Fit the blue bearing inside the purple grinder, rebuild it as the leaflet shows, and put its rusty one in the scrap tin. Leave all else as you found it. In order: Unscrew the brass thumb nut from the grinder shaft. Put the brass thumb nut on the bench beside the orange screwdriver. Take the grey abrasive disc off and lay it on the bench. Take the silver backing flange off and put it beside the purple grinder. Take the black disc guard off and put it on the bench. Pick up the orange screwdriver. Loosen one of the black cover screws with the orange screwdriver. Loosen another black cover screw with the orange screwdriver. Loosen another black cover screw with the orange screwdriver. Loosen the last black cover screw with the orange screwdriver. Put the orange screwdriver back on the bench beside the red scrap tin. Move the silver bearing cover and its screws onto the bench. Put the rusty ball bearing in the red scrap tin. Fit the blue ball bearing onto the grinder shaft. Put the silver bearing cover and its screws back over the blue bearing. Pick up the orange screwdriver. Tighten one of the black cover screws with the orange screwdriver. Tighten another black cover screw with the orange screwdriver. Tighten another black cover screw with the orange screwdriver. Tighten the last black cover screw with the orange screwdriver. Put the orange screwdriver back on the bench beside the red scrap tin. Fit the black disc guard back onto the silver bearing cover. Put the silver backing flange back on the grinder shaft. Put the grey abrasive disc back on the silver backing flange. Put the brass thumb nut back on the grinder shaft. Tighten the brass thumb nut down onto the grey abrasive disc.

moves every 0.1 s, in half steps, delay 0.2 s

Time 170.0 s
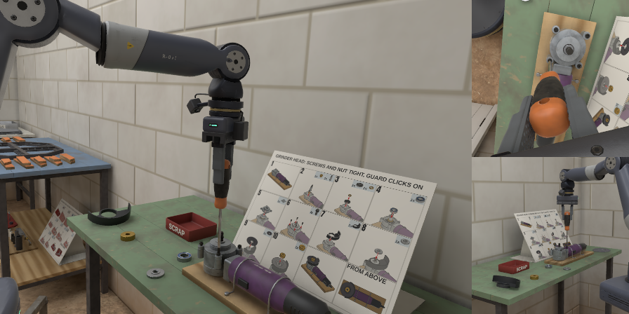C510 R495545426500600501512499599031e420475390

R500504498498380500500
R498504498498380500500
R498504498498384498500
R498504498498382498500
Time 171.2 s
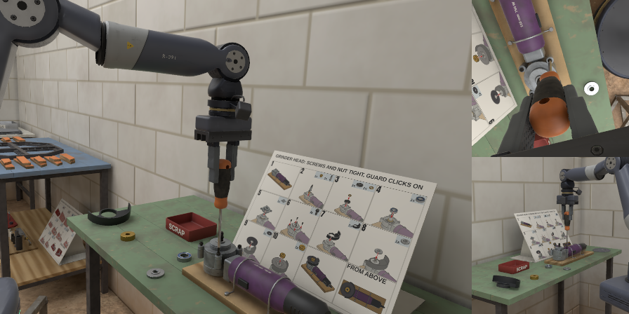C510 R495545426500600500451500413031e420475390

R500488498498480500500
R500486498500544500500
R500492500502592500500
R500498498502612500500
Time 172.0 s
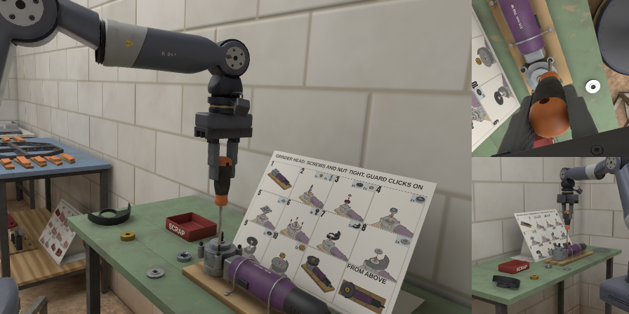C510 R495543426500600500410500456031e420475390

R500498498502618500500
R500498498502616500500
R500498498502618500500
R500498498502616500500
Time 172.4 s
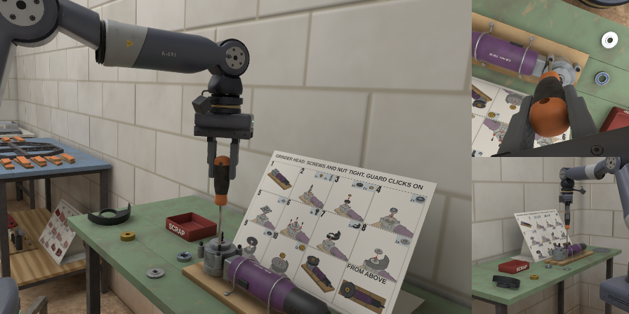C510 R495543426500600500409500541031e420475390

R500500498502616502500
R500500498502618502500
R500498498500616500500
R498498498500618500500
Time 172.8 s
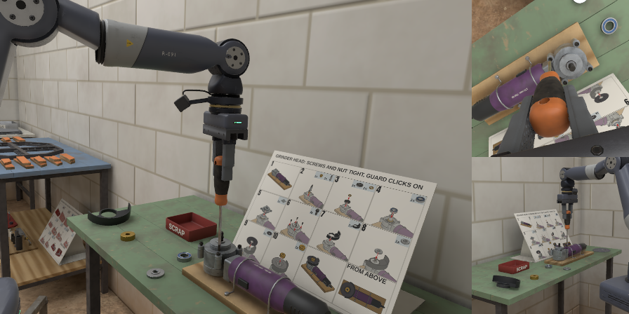C510 R496543426500600500473500596031e420475390

R498498498502616500500
R500498498502618500500
R500498498502616500500
R500498498502616500500
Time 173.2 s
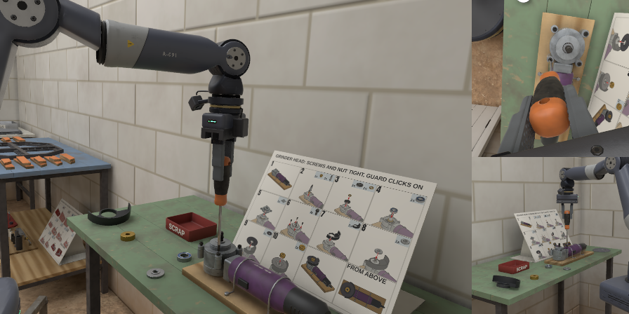C510 R495543426500600500557500582031e420475390

R497498497502616500500
R497498497500618500500
R498500498500610500500
R500508498502570500500
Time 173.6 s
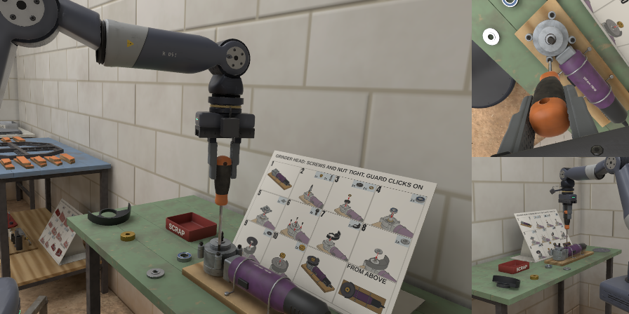C510 R495543426500600500600500498031e420475390

R500514498500516500500
R500510498500454500500
R500504500500408498500
R500504498500388500500
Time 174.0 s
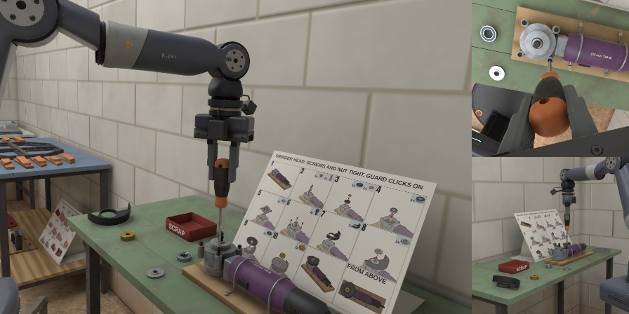C510 R495545426500600500597500474031e420475390

R500504500498382500500
R500504500498380500500
R500504498498380498500
R500504498500382500500
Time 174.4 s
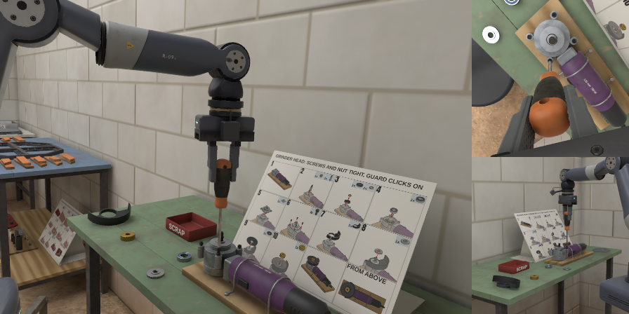C510 R495545426500600500584500554031e421475391

R500504498500380500500
R498504498498382498500
R498504498498380498500
R500504498498382500500
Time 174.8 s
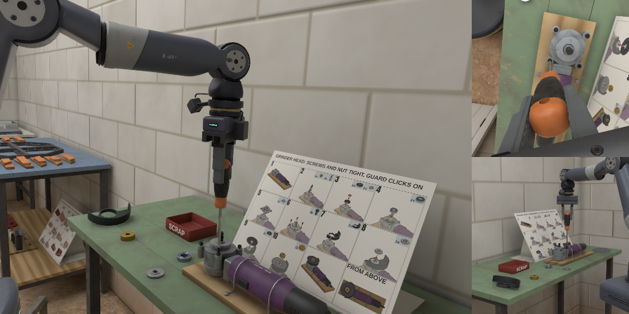C510 R495545426500600501512499599031e420475390

R500504498498380500500
R500504498498382498500
R500504498498382498500
R500504498498382500500
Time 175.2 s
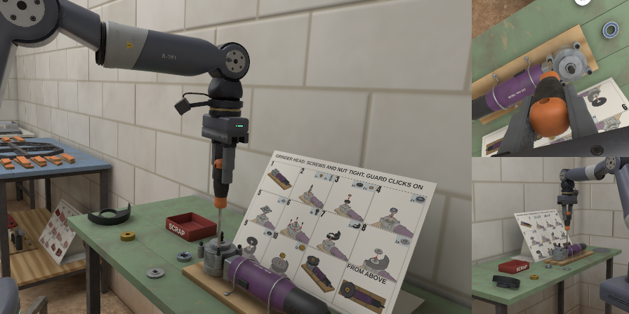C510 R495545426500600501431500572031e420475390

R500504498498380498500
R499504496500382498500
R499504496500382498500
R500504498498382498500
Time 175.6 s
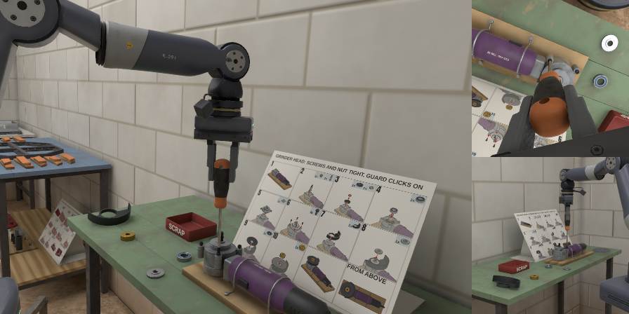C510 R495545426500600500400500493031e420475390

R500504498498382498500
R502504498498380500500
R502504498498388500500
R500504498500430498500
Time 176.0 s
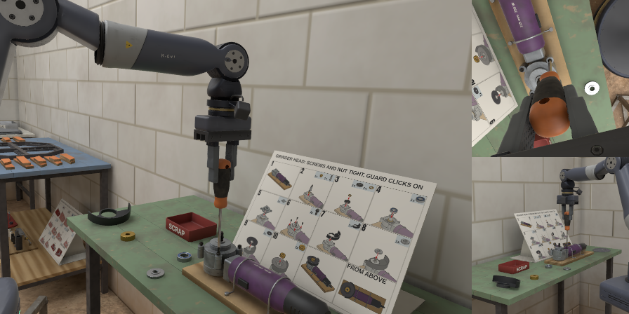C510 R495545426500600500442500418031e420475390

R500504498500472498500
R500504498
hold
R500502498
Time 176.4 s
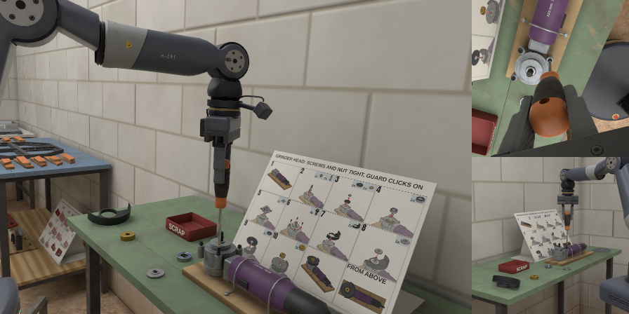C510 R495545426500600500480500402031e420475390

R500496498
R500488498500508500500
R500486498500548500500
R498492498500592500500
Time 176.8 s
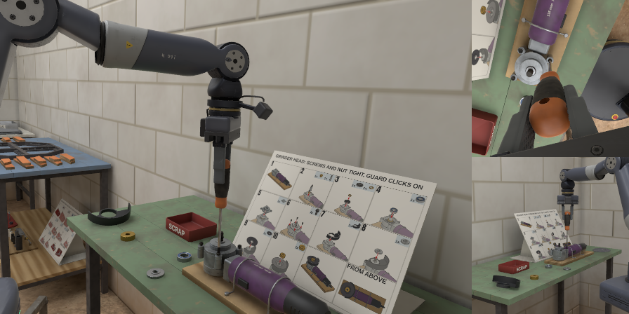C510 R495544426500600500478500403031e420475390

R498498500502612500500
R498498500502616500500
R500498498500618500500
R500498498500616500500
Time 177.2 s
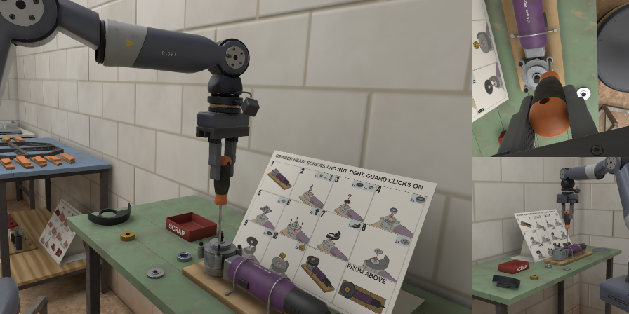C510 R495543426500600500416500446031e420475390

R500500498502618500500
R498498498502616500500
R500498498502618500500
R500498500502616500500
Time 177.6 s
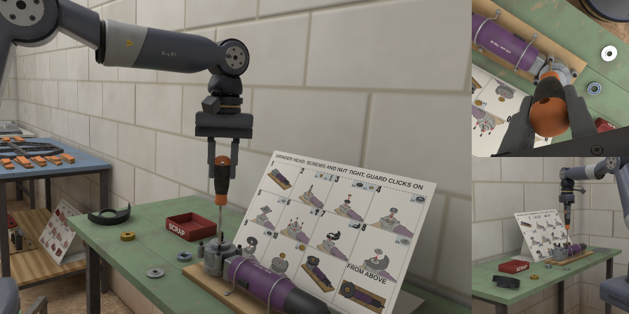C510 R495543426500600500402500520031e420475390

R500498498502618502500
R500498498502616502500
R500498498500616500500
R500500498500618500500
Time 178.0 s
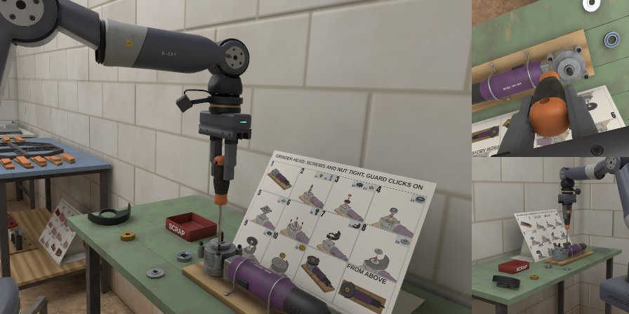C510 R495543426500600500462500593031e420475390

R498500498502618500500
R500498498502618500500
R500496498502616500500
R499498496502618500500
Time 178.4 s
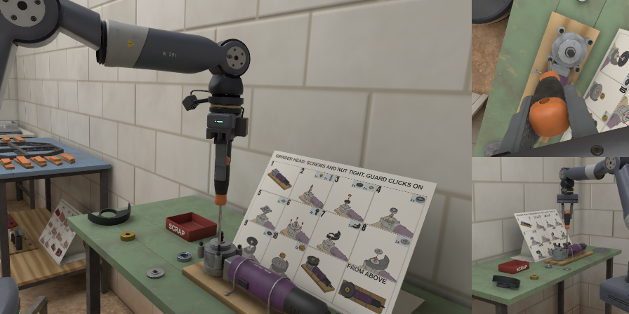C510 R495543426500600500548500588031e420475390

R497500497502616500500
R498498498502616500500
R498498498500614500500
R500500498500608500500
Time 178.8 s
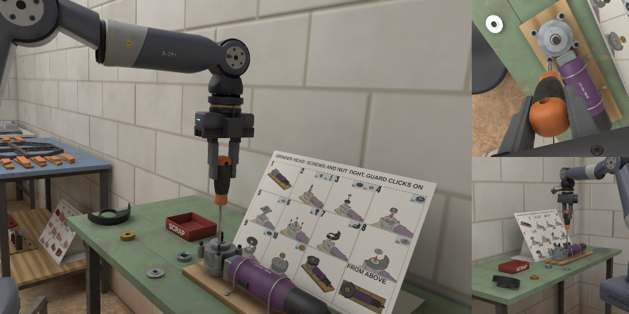C510 R495543426500600500596500529031e420475390

R500508498502568500500
R500514498502518500500
R498508498500454500500
R500506498498408500500
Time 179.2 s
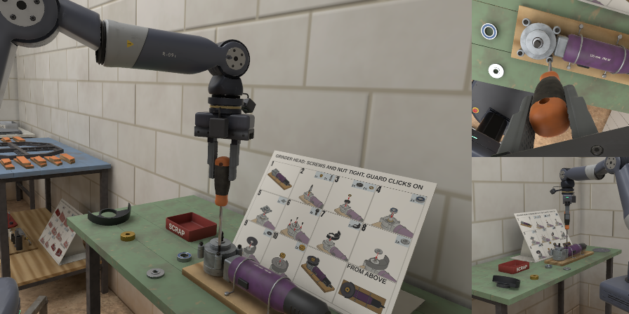C510 R495544426500600500595500469031e420475390

R500504500498386500500
R500504498498382500500
R500504498500382500500
R500504498500382500500
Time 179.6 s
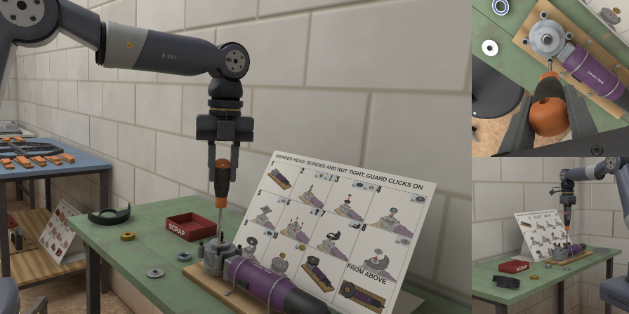C510 R495545426500600500590500544031e420475390

R500504500498380498500
R498504500498382498500
R500504498498382500500
R500504498498382500500
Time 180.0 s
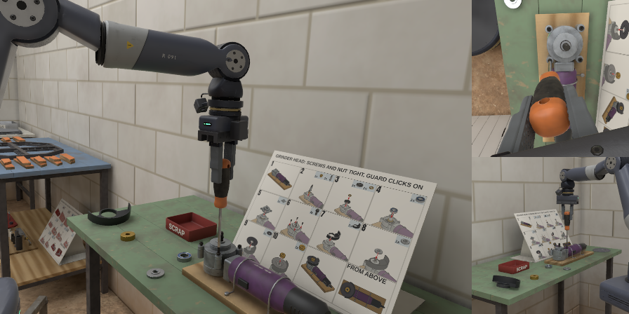C510 R495545426500600500533500594031e420475390

R500504498498382500500
R498504498498382498500
R500504498498380500500
R500504498498382500500
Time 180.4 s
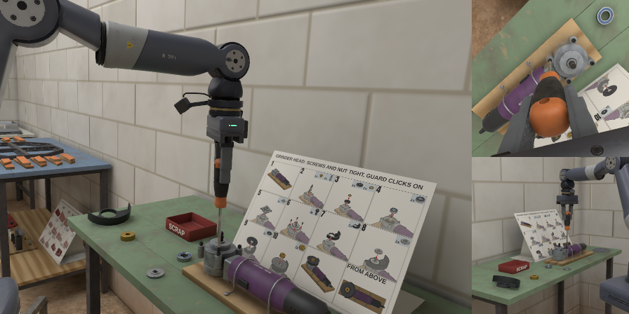C510 R495545426500600500439500579031e420475390

R499504496500380500500
R497504497500380498500
R500504498498382498500
R500504498498384498500
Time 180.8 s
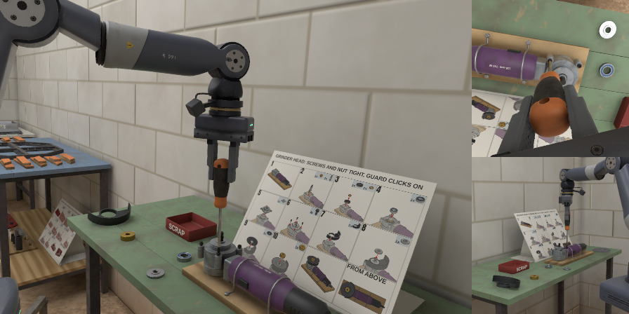C510 R495545426500600501401500514031e420475390

R500504498498382500500
R500504498498382500500
R500504498498382500500
R499504496500388498500
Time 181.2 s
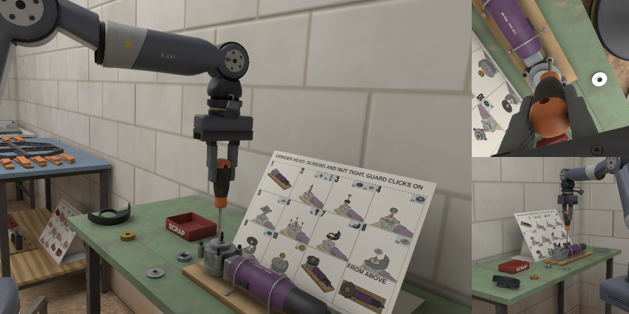C510 R495544426500600500426500433031e420475390

R499504496500430500500
R500504498
hold
hold
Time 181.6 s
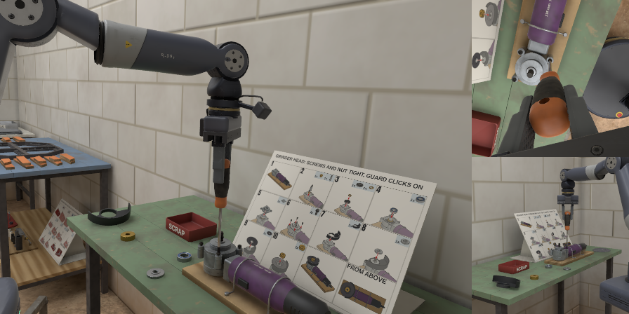C510 R495544426500600501480500402031e420475390

R500496498
R500488498500508500500
R498486498500548500500
R498492498500592500500
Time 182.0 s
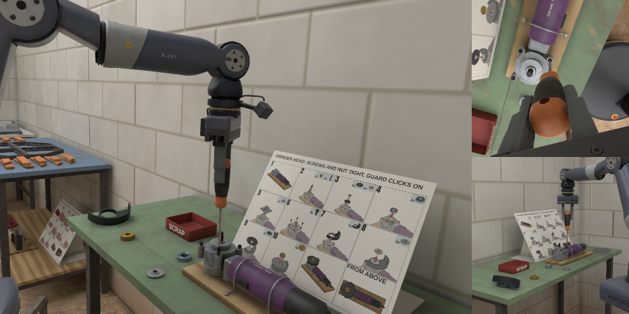C510 R495544426500600500478500402031e420475390

R500498500502612500500
R500500500502616500500
R498498498500618500500
R498498498500616500500
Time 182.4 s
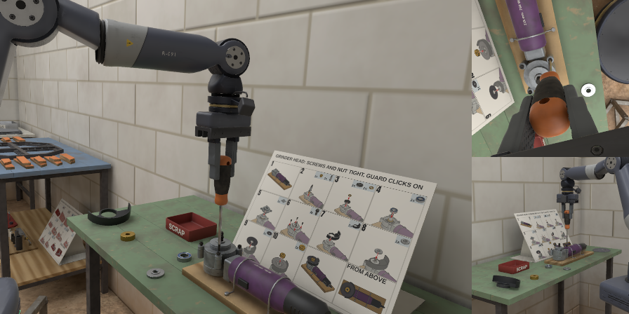C510 R495543426500600500416500446031e420475390

R500498498502618500500
R500498498502618500500
R500498498502618500500
R500498500502618500500
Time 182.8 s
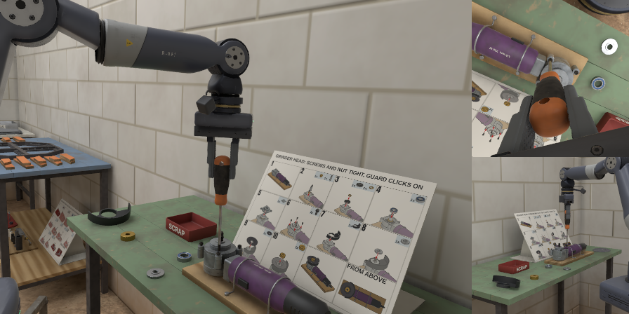C510 R495543426500600500404500529031e420475390

R500498498502618502500
R498498498502618502500
R500498498500616500500
R500498498500616500500
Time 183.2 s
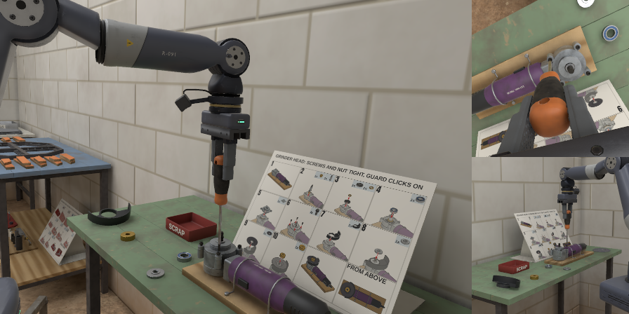C510 R495543426500600501463499593031e420475390

R500500498502618500500
R500500498502618500500
R498498498502618500500
R498498498502618500500
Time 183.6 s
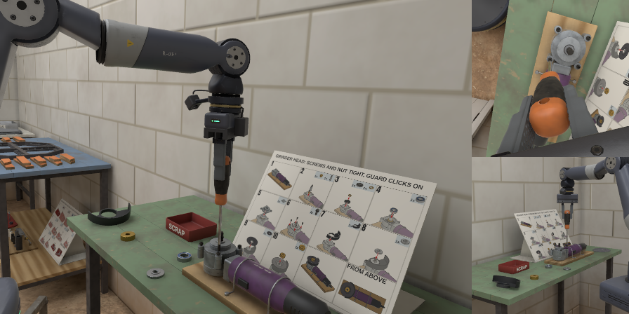C510 R496543426500600500557500582031e420475390

R499498496502618500500
R499498496502616500500
R498498498500618500500
R498498498500610500500
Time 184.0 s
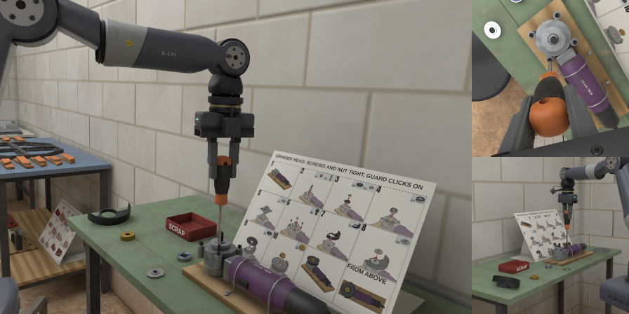C510 R495543426500600500600500508031e420475390

R500506498502568500500
R500514498502518500500
R498510498500456500500
R500506498498410500500
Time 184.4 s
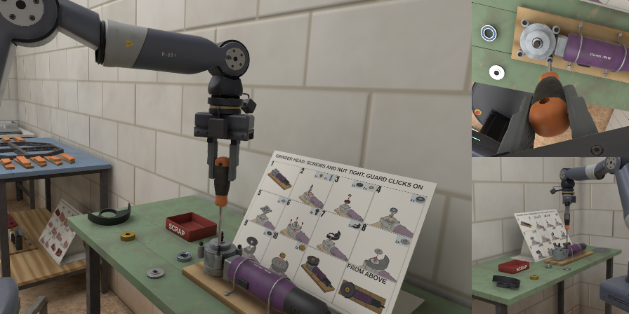C510 R495544426500600500595500469031e420475390

R500504498498390500500
R500504498498384500500
R500504498498382500500
R500504498498384500500
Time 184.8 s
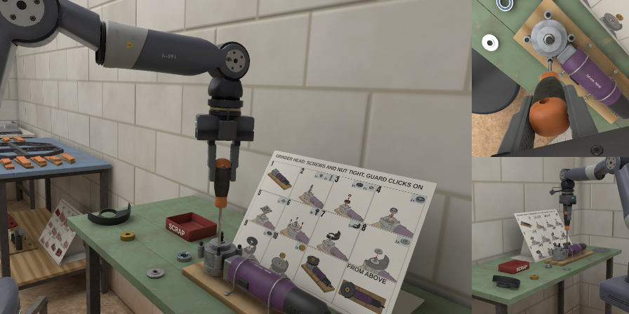C510 R495544426500600500591500542031e420475390

R500504498498384500500
R498504498498384498500
R498504498498384498500
R500504498498384500500
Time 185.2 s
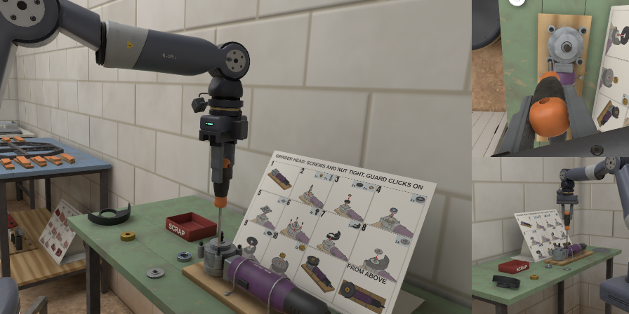C510 R495544426500600500527500596031e420475390

R500504498498384500500
R500504498498384500500
R500504498498382498500
R500504498498384500500
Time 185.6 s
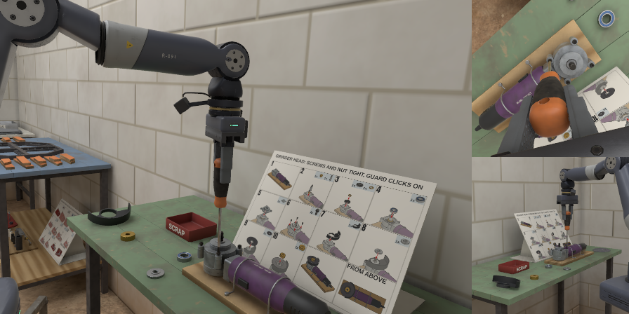C510 R495544426500600500436500577031e420475390

R500504498498386500500
R498504498498386500500
R498504498500384498500
R497504497500382500500
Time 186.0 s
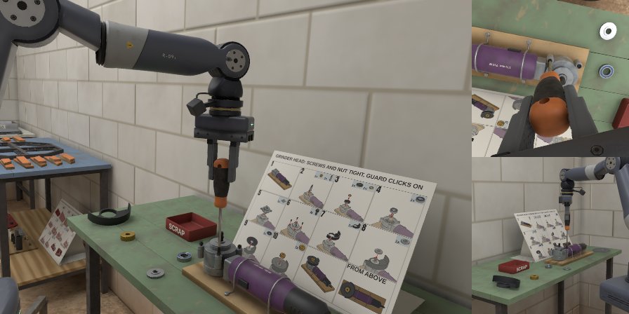C510 R495544426500600500401500513031e420475390

R500504498498384500500
R500504498498384500500
R500504498498384498500
R499504496500392498500
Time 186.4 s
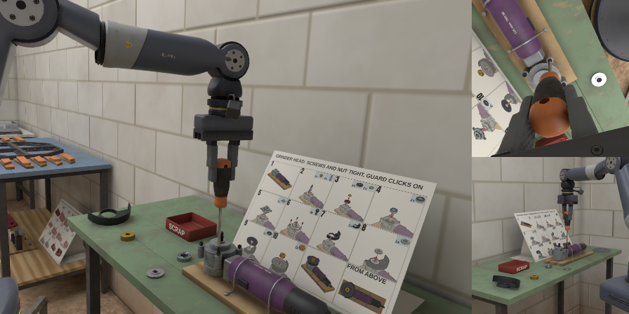C510 R495544426500600500426500433031e420475390

R500504498500432500500
R500504498500474500500
hold
hold
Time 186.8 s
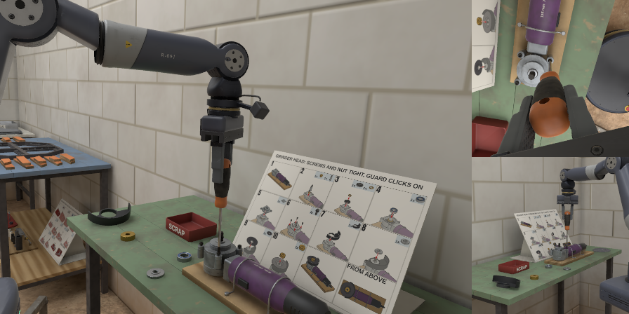C510 R495544426500600500468501405031e420475390

R500490498500502500500
R498476500500510500500
R494474508498534498500
R487480515497558497500
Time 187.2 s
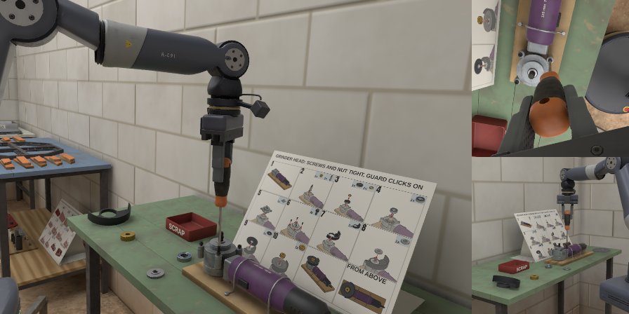C510 R495542426500600500465500406031e420474390

R479488527497578495500
R471492537498590492500
R465496547500596492500
R464498549500594492500
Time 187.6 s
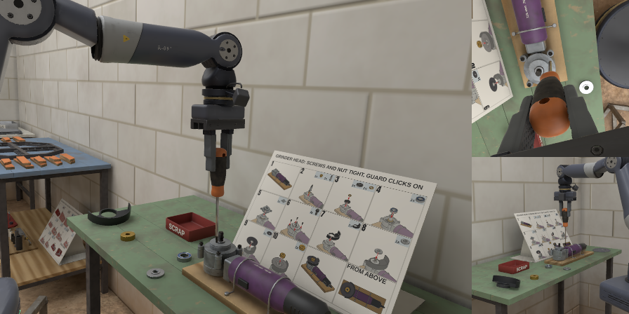C510 R491540432503600497421501439031e417474392

R465502553502596491500
R463504553502596489500
R461506554502594489500
R459508556504596489500
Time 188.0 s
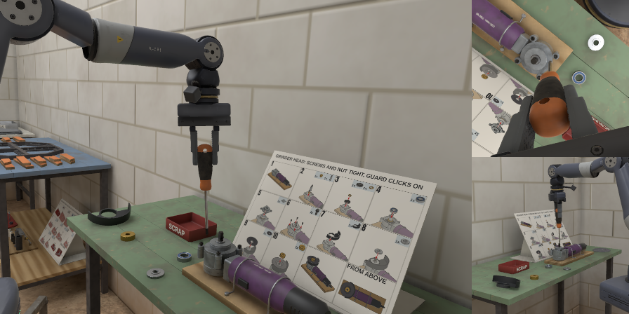C510 R483540444507599493400507505031e414474396

R461510556505596487500
R461512556507596484500
R461514554507594484500
R461516554507594484500
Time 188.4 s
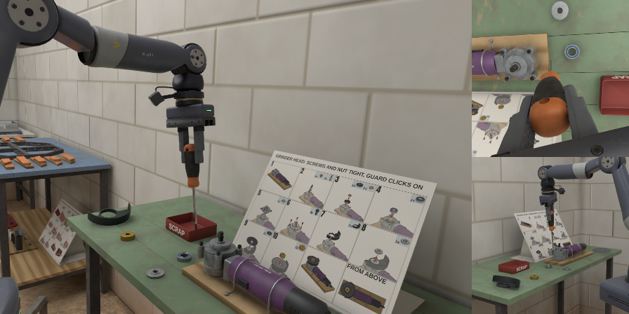C510 R474543458511599488437516576031e411475402

R461520554509594484500
R460522552510594481500
R465526547510592481500
R467530546510592481500
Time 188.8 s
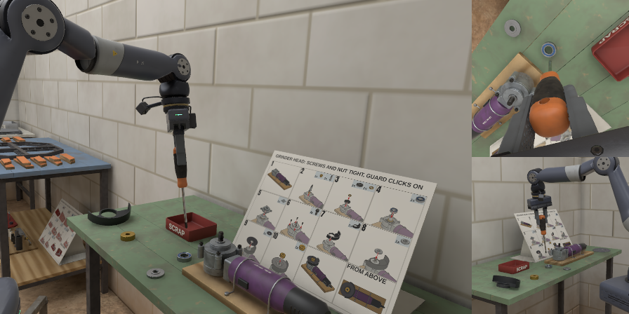C510 R467547468514598484494517598031e410477410

R470538541512592479500
R476540532512584479500
R484540520511568483500
R490540508506546490500
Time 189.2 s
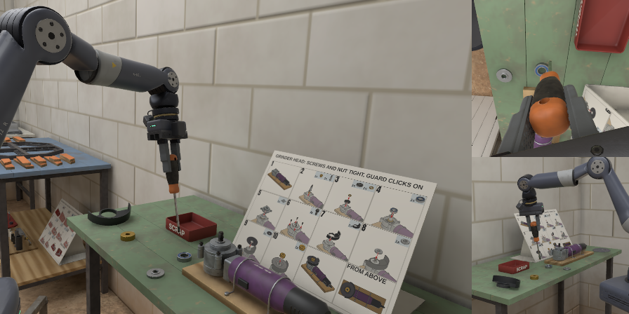C510 R461555478518597481559505581031e409481418

R496536501503524495500
R500530498502508498500
R500516498
hold
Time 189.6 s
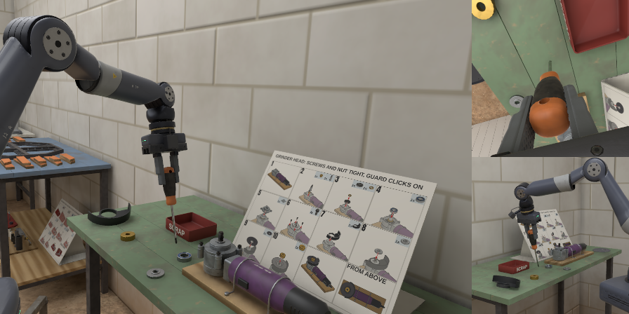C510 R460564479518596479575500566031e410483421

R500498498
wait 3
R500504498
R498508498
R493510506502500502500
